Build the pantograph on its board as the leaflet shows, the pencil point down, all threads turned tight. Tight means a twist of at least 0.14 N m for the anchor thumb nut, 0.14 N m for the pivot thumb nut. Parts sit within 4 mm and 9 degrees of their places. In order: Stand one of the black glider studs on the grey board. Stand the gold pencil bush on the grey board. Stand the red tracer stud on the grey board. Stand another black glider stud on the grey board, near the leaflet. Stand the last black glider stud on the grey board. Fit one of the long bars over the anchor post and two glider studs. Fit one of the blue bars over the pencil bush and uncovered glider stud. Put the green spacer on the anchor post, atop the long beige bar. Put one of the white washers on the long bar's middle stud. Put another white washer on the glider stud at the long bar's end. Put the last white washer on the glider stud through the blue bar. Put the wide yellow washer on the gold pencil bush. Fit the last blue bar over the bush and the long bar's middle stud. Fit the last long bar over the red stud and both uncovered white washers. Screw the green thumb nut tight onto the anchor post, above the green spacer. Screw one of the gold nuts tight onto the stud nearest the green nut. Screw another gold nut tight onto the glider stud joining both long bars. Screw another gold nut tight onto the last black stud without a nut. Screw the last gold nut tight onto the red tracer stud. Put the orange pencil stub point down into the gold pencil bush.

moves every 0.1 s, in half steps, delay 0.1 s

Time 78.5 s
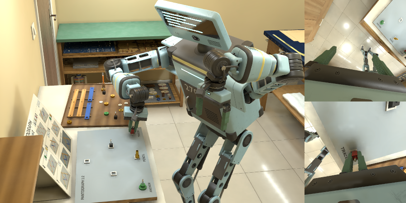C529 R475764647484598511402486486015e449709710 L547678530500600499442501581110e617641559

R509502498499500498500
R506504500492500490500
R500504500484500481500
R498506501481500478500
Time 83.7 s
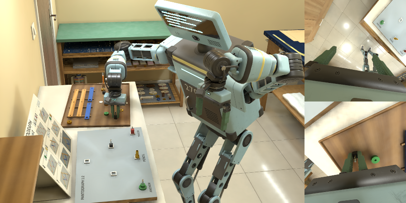C529 R451769690500600499401500511015e459705767 L547678530500600499442501581110e617641559

hold
hold
R499476498
R496454491502498501500
R490442466500494500500
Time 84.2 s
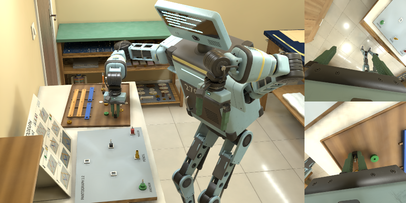C529 R451766690500600499401500511015e459705767 L547678530500600499442501581110e617641559

R483446440501490498500e469490446
R476466427500486500500
R478488428500486500500
R484500444500488500500
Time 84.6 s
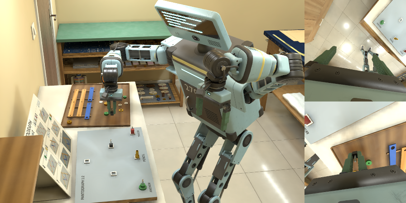C529 R447757677500600499400500503015e453703757 L547678530501600499442501581110e617641559

R489500462499492502500
R494500482
hold
hold
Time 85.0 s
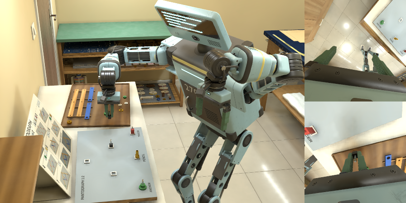C529 R445757670500600499400500498015e450704748 L547678530500600499442501581110e617641559

R500500500
B502503500
B506510501
B510518501
B513524501
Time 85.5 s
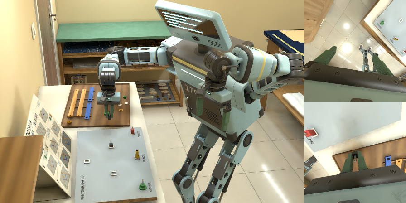C529 R445757667500600499400500498015e451704746 L548678528500600499442501581110e617641557

B516528502
B518532502
B519533502
B519533502
